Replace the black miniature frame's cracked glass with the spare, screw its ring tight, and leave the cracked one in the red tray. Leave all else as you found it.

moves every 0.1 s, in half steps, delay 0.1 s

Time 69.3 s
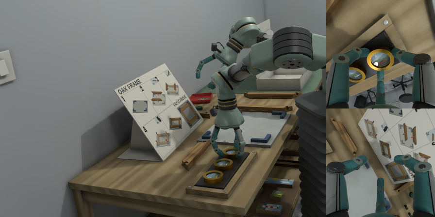C517 R531592624431572492485496599066t500459647i535520647m465520647e580564696 L540637561500600499556501583053t500534646i530483646m470483646e578549509

L503496500501508502500i474515488m528516487
L503496500500528500500
L503496500500558500500
L502496499500590500500
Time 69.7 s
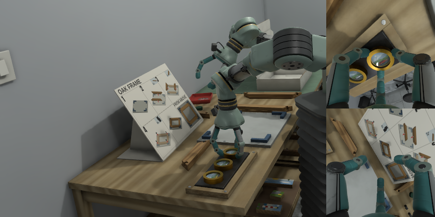C517 R531592624431572492485496599066t500459647i535520647m465520647e580564696 L540637561500600499564501577052t500534646i529483646m470483646e578549508

L502498499500614500500
L502498499500626500500
L502498499500630500500
L502498499500630500500
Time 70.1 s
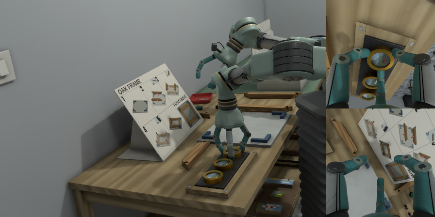C517 R531592624431572492485496599066t500459647i535520647m465520647e580564696 L540637561500600500598500520052t500534646i529483646m470483646e576556504

L502498499500630500500
L502498499499630498500
L502498499499630498500
L502498499500630500500
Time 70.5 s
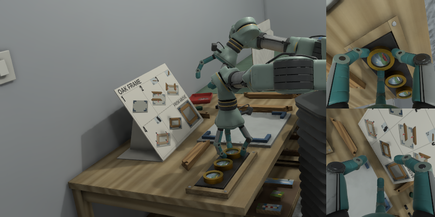C517 R531592624431572492485496599066t500459647i535520647m465520647e580564696 L540637561500600500583500444052t500534646i529483646m470483646e575565501

L502498499500630500500
L502498499500630500500m528514487
L502498499500630500500
L503498500500630500500
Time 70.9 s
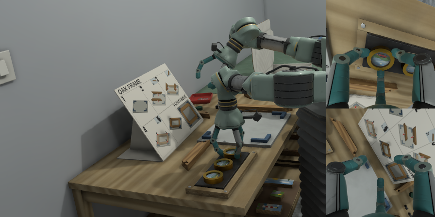C517 R531592624431572492485496599066t500459647i535520647m465520647e580564696 L540637561500600500519500402052t500534646i529483646m470483646e574573499

L503498500500630500500e494556505
L503498500499630498500
L503498500499630498500
L503498500500630500500
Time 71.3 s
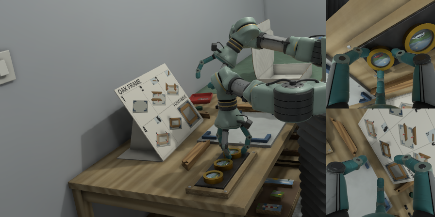C517 R531592624431572492485496599066t500459647i535520647m465520647e580564696 L540637561500600500443500418052t500534646i529483646m471483646e574581499

L503498500500630500500
L503498500500630500500
L503498500500630500500e499552514
L503498500500630500500
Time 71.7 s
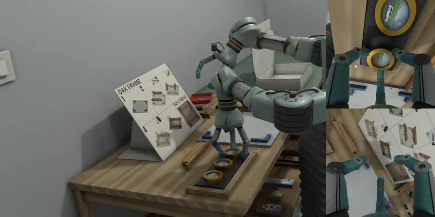C517 R531592624431572492485496599066t500459647i535520647m465520647e580564696 L540637561500600500402500482052t500534646i529483646m471483646e574589500

L503498500500630500500i474515488m527515488
L503498500499632498500
L503498500499630498500e500526513
L503498500499630498500e501514507
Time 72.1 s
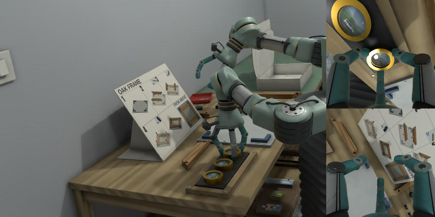C517 R531592624431572492485496599066t500459647i535520647m465520647e580564696 L539637561500600500419500558052t500534646i530483646m471483646e574597502

L504498499500624500500e500504503
L504498499500608500500
L504498499500588500500
L503498500500572500500
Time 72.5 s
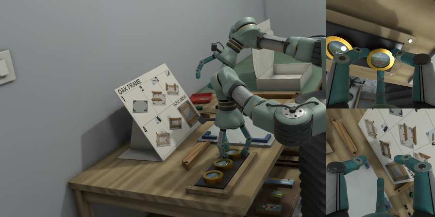C517 R531592624431572492485496599066t500459647i535520647m465520647e580564696 L540637561499600499477500597052t500534646i529483646m471483646e574598503

L503498500500560500500
L503498500500550500500
L504498499499540498500
L504498499499536498500
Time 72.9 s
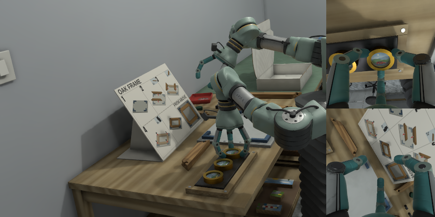C517 R531592624431572492485496599066t500459647i535520647m465520647e580564696 L539637561499600500512500599052t500534646i528482646m470484646e574601504

L504498499500532500500
L503498500500526500500i476518488
L504498499500518500500
L504498499500514500500i477520488m530511487
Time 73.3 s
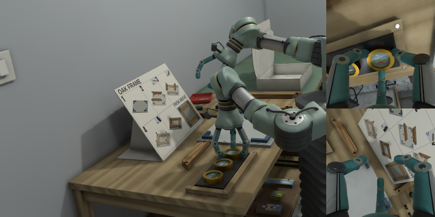C517 R531592624431572492485496599066t500459647i535520647m465520647e580564696 L540637561500600499529501596052t500533646i528480646m468486646e574602505

L504498499500514500500i477521488m531509487
L502498499500500500500
hold
Li478522488m532507488
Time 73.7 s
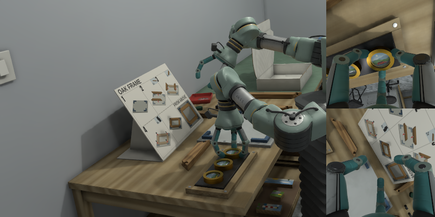C517 R531592624431572492485496599066t500459647i535520647m465520647e580564696 L540637561500600499532501595052t500533646i528480646m468486646e574603505

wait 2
Lt500482494i477517490m528510489
Lt500492498i490509497m513504497
Lt500501500i501500500m500499500
Lt500502500i502500500m499499500
Lt500502500i503499500m498498500
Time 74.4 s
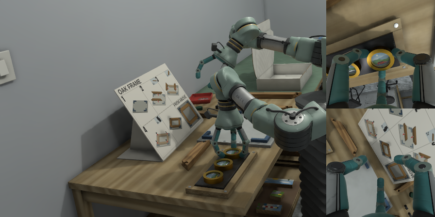C517 R531592624431572492485496599066t500459647i535520647m465520647e580564696 L540637561500600499531501595055t500535646i529479646m467485647e574602505

L503498497t500503500i503499500m498498500
Lt500505500i505499500m497496500
Lt500505500m498496500
Li504500500
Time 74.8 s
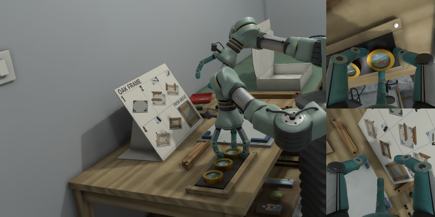C517 R531592624431572492485496599066t500459647i535520647m465520647e580564696 L540637561500600499532501595063t500539646i533479646m464482647e574603505

Lm500498500
hold
L503490500
L503480500
L503464500
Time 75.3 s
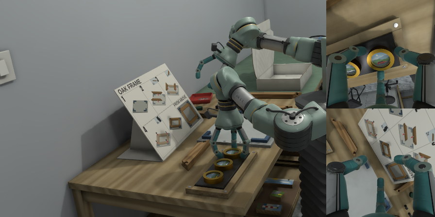C517 R531592624431572492485496599066t500459647i535520647m465520647e580564696 L540637561500600499532501595067t500541646i536479646m464480647e574602505

L503448497
L505430490502494511500
L509414479504484529500
L513404463505478543500
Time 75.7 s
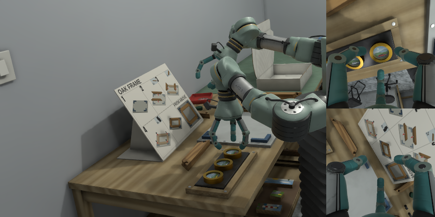C517 R531592624431572492485496599066t500459647i535520647m465520647e580564696 L540628560496600500530502595067t500541646i536479646m464480647e573595504

L515400447508478549500
L514404437509480547500e531466423
Re496506495 L515406434509480547500e535474427
L515408434511480546500
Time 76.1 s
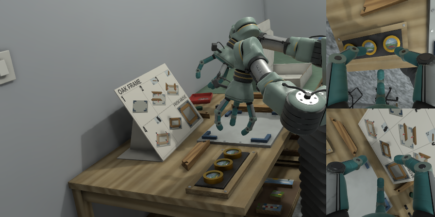C517 R531592624431572492485496599066t500459647i535520647m465520647e580564696 L541611551468595502516503599067t500541646i536479646m464480647e577586491

L514404437514480546500
L514412446515480545500
L513422454516482539500
L511452467515484532500
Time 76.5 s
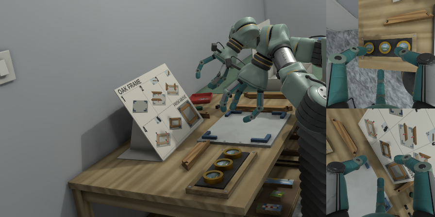C517 R531592624431572492485496599066t500459647i535520647m465520647e580564696 L542595541442581504504497600067t500541646i536479646m464480647e584581479

L506486479512488524500
L505508490509492516500
hold
hold
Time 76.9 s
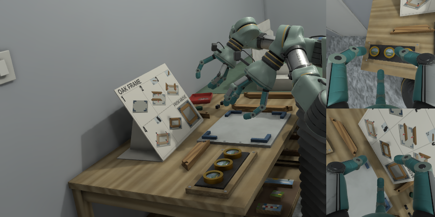C517 R531592624431572492485496599066t500459647i535520647m465520647e580565696 L543592537431572506498490599067t500541646i536479646m464480647e587583474

hold
hold
hold
hold
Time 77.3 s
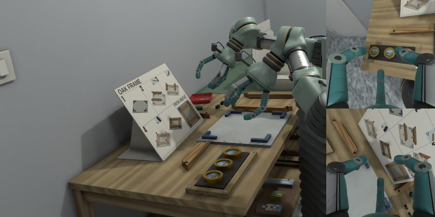C517 R531592624431572492485496599066t500459647i535520647m465520647e580564696 L543592537431572505497490599067t500541646i536479646m464480647e588584474

hold
hold
hold
hold
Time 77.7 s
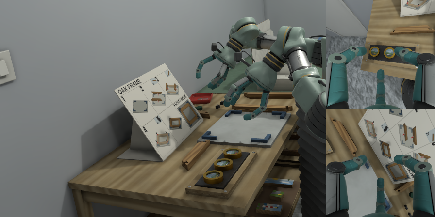C517 R531592624431572492485496599066t500459647i535520647m465520647e580564696 L543592537431572505497490599067t500541646i536479646m464480647e588584474

done
